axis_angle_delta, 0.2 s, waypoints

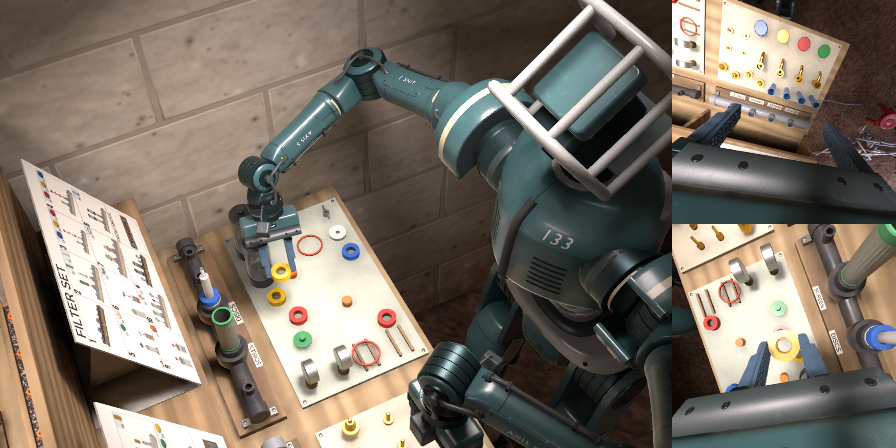R 405 -369 158, 9 41 -91, 98 -21 0, 39. L 406 199 413, 0 0 -100, 0 100 0, 110. Base. Camera 721 586 1530, -27 -57 -78, -88 48 -5

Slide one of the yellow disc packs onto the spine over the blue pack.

right position: 4.6 -1.7 3.0; rotation: -0.03 -0.01 -1.00 8.5; gripper: 3.6
base: 0.0 0.0 0.0
